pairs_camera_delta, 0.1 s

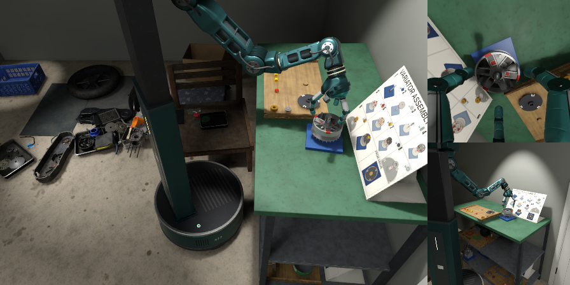R 436 -116 1207, 7 69 72, -42 -63 65, 102, tips 0 -58 152, 52 30 152, -53 30 153. Base. Camera 964, -6 -69 -72

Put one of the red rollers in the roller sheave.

position x=-13 y=-24 z=+9 rotation rx=+0.1 ry=+0.6 rz=+0.7 grip=-16 thumb thumb_x=+0 thumb_y=+2 thumb_z=+0 index index_x=-11 index_y=-6 index_z=+0 middle middle_x=+10 middle_y=-6 middle_z=+0 | base forward=+0 left=+0 turn_left=+0.0
